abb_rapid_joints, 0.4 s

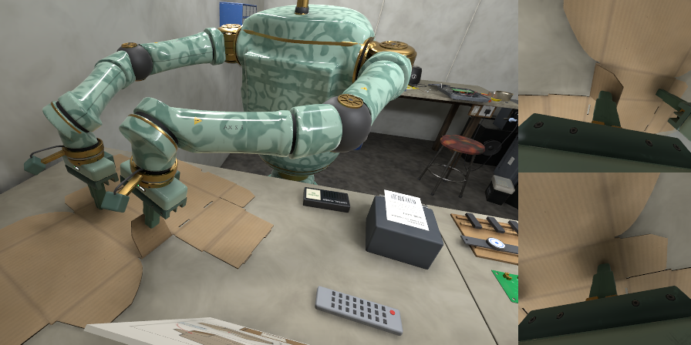R joints 94 24 -94 63 116 -97 65, 628 -187 15, 0 -2 -100, 6 -100 2, 0. L joints 92 7 -81 57 115 -94 80, 617 -5 59, 1 -26 -96, 6 -96 26, 0. Torso joints 240. Base. Camera 818 360 414, -71 -46 -53, -57 82 6
T_ROB_R: MoveAbsJ [94.4,23.8,-94.4,62.7,115.5,-96.6,65.3], vmax, fine, tool0;
T_ROB_R: g_MoveTo 0.0;
T_ROB_L: MoveAbsJ [91.6,6.6,-81.2,56.6,114.9,-93.9,79.8], vmax, fine, tool0;
T_ROB_L: g_MoveTo 0.0;
Set_torso [239.9];
Set_base [0.0,0.0,0.0];

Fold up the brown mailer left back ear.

T_ROB_R: MoveAbsJ [94.0,23.5,-94.4,62.2,115.4,-96.3,65.0], vmax, fine, tool0;
T_ROB_L: MoveAbsJ [88.6,0.7,-81.4,48.6,111.0,-89.9,75.8], vmax, fine, tool0;
Set_base [0.1,0.3,0.0];
